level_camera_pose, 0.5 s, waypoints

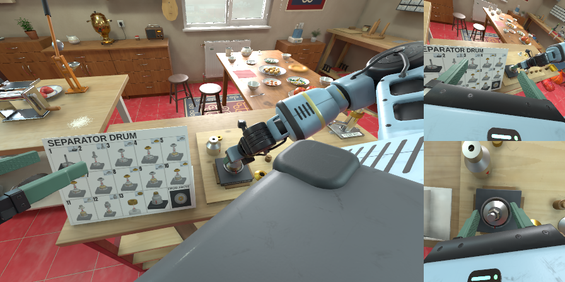R 88 488 408, -20 89 40, 90 1 43, 68. L -261 208 162, 32 38 87, 95 -12 -29, 110. Base. Head -38 44. Camera 584, 0 69 72, 100 0 0
R522622352480589540590501543068 L435552291532538587595488471110 B500500500 E500500

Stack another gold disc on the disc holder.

R529600358482589542592501539068 L435552290
